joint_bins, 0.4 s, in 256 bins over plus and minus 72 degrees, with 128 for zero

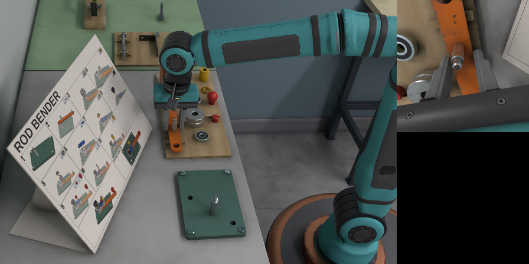R joints -1 -1 108 0 73 76, 633 7 31, 0 0 -100, 97 26 0, 30. Camera 517 1015 899, 4 -75 -66, -99 -12 9

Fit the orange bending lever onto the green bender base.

125 125 122 128 137 131 39
